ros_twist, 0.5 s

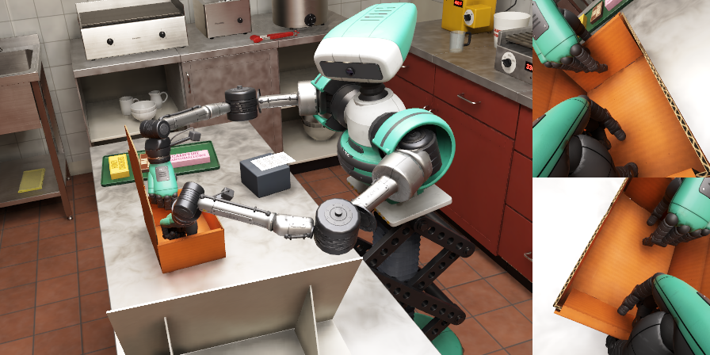R 607 -119 47, -5 -40 -92, 11 91 -40, 13, tips 16 30 124, 15 73 125, 7 43 71, -10 40 63, -22 40 57. L 604 61 18, 1 -1 -100, -17 98 -1, 17, tips 14 -24 124, 15 -69 125, 7 -43 75, -10 -40 66, -21 -39 60. Base. Camera 751 1281 842, -25 -85 -47, -95 32 -6

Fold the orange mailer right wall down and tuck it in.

right_twist: {linear: {x: 0.000, y: 0.000, z: 0.002}, angular: {x: 0.16, y: -0.01, z: 0.01}}
right_gripper: {position: 0.000}
right_thumb: {thumb_x: 0.000, thumb_y: 0.013, thumb_z: -0.004}
right_index: {index_x: 0.002, index_y: -0.014, index_z: -0.004}
right_middle: {middle_x: 0.000, middle_y: 0.000, middle_z: -0.004}
right_ring: {ring_x: -0.002, ring_y: 0.001, ring_z: -0.004}
right_little: {little_x: 0.000, little_y: 0.000, little_z: -0.003}
left_twist: {linear: {x: 0.000, y: 0.000, z: 0.000}, angular: {x: 0.00, y: 0.00, z: 0.00}}
left_gripper: {position: 0.002}
left_thumb: {thumb_x: 0.000, thumb_y: 0.000, thumb_z: 0.000}
left_index: {index_x: -0.001, index_y: -0.002, index_z: -0.002}
left_middle: {middle_x: 0.000, middle_y: 0.000, middle_z: 0.000}
left_ring: {ring_x: 0.000, ring_y: 0.000, ring_z: 0.000}
left_little: {little_x: 0.000, little_y: 0.000, little_z: 0.000}
cmd_vel: {linear: {x: 0.000, y: 0.000}, angular: {z: 0.000}}
